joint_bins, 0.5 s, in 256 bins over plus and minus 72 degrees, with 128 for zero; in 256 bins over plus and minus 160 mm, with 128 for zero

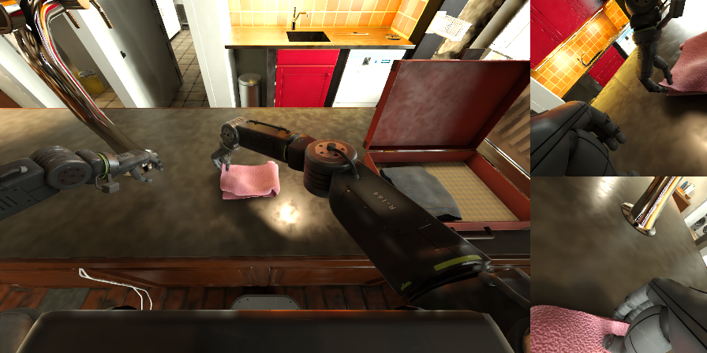R joints 77 -11 -95 41 94 -52 -20, 571 157 38, -6 -13 -99, 36 92 -14, 8, tips 13 30 104, 18 52 106, 3 51 104, -11 53 103, -25 55 93. L joints 63 91 -75 120 77 -32 9, 468 343 133, 16 -7 -98, -90 41 -17, 32, tips 13 -17 105, 17 -62 105, 3 -62 105, -10 -62 102, -23 -64 92. Torso joints 853. Base. Head 0 52. Camera 129 3 556, 61 0 -79, 0 -100 0

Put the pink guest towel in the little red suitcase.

128 126 129 124 128 127 126 104 129 128 128 128 129 127 129 130 128 128 131 127 129 130 127 128 128 128 128 128 128 128 102 128 128 128 128 128 128 128 128 128 128 128 128 128 128 128 128 128 128 128 128 128
